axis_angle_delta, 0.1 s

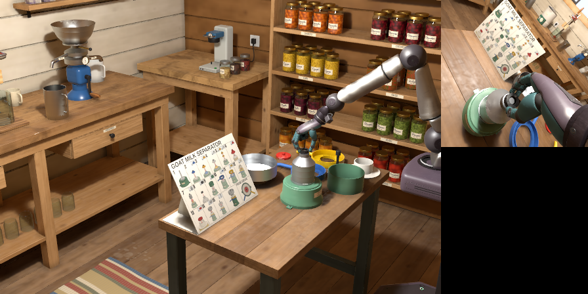R 548 205 240, -1 0 -100, 87 49 0, 31, tips 15 23 124, 24 68 125, 6 69 125, -10 43 56, -22 41 51. Base. Camera -487 2166 1178, 56 -73 -39, -80 -60 0

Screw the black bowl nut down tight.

position: -0.1 0.1 -0.1; rotation: -0.03 -0.02 -1.00 18.0; gripper: 1.6; thumb: 0.2 2.0 -0.5; index: -0.1 -0.9 -0.2; middle: 0.0 -1.2 -0.4; ring: 0.0 0.0 0.0; little: 0.1 -0.1 0.1
base: 0.0 0.0 0.0
